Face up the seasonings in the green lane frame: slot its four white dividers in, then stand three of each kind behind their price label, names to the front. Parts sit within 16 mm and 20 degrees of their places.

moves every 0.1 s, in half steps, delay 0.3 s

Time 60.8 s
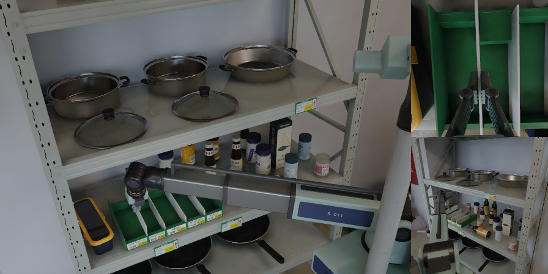C530 R423748542482591537590500543003e457697516

R500516500495500497500
R500516500493500496500
R499516502493500496500
R499516502493500496500
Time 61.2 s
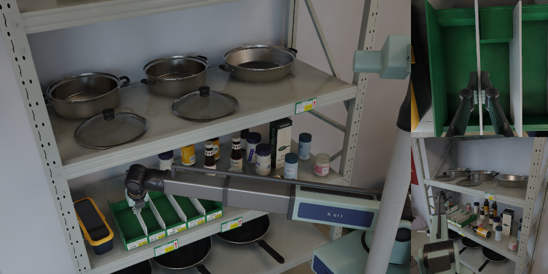C530 R423750542483592536590500543003e457699516

R499516502492500497500
R499516502
R499514502
R499516502498500499500
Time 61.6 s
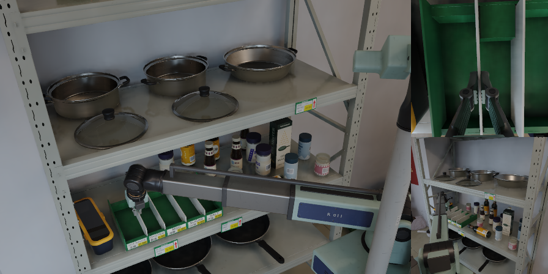C530 R422752542485593533590500543003e455701518

R499514502
R499516502
R499512502
R500510500
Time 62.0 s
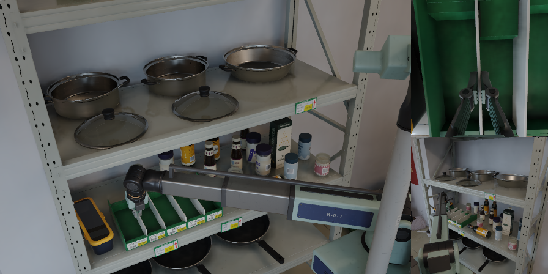C530 R422755542485594531590500543003e455702519

hold
hold
R500500500
hold
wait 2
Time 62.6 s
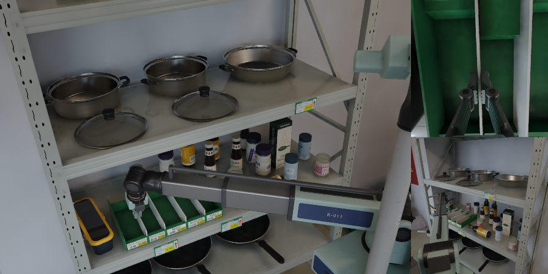C530 R422755542485594531590500543003e455703519

hold
hold
hold
hold
R500500500500500500518
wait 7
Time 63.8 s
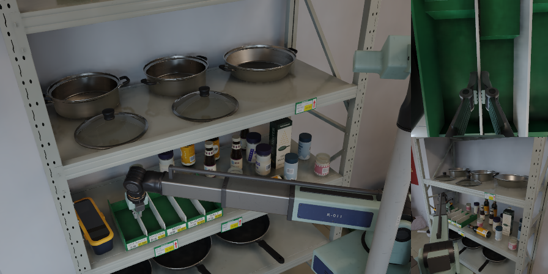C530 R422755542485594531590500543012e455703519

R500496500
R500482500
R502464501
R507448500500498500500
R518442497498492499500
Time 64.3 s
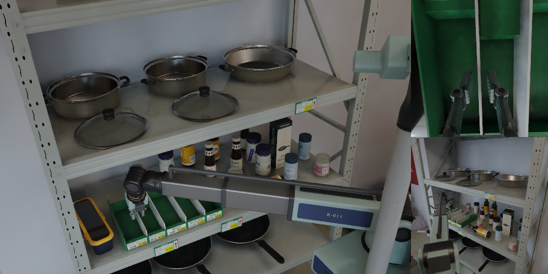C530 R422755542485594531590500543024e455702519

R545452496497484498500
R573466494493474496507
R600480500490464494500
R617488503487458491516
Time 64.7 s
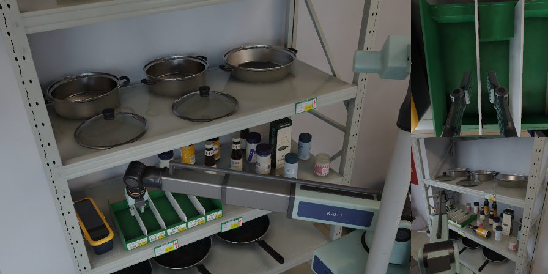C530 R424748542485594531590500544024e457695519

R623498512486454489500
R626502519484454488509
R622506524484454485500
R625506528483456482509
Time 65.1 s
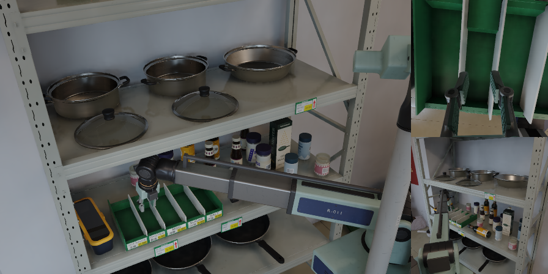C530 R438745542483596523580500560040e474692524

R624506529484456480500
R626506529487456480509
R626504529487454480500
R628504527488454478510
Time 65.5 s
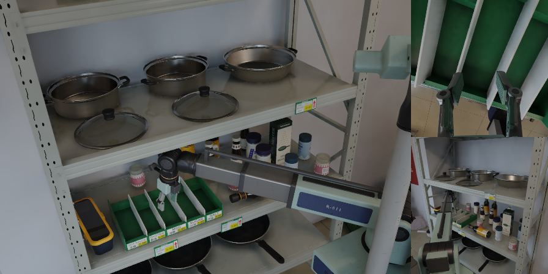C530 R457745546487599511564500577059e489692532

R628502530489454476500
R626502533492456476509
R623500534492456476500
R622498535495456475500
